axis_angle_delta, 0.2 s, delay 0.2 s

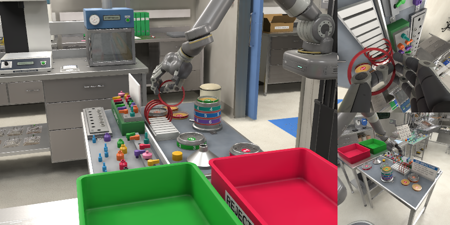R 739 68 188, 41 -53 -74, 83 -11 55, 1, tips 0 -12 174, 30 6 176, 0 12 179, -30 4 176. Base. Camera 962 1497 539, -17 -94 -30, -98 18 -1

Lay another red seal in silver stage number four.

position: -4.2 -0.8 1.7; rotation: 0.99 0.05 0.12 17.2; gripper: 0.0; thumb: 0.0 0.6 -0.3; index: 0.0 0.0 0.0; middle: 0.0 -0.8 -0.3; ring: 0.0 0.0 0.0
base: 0.0 0.0 0.0
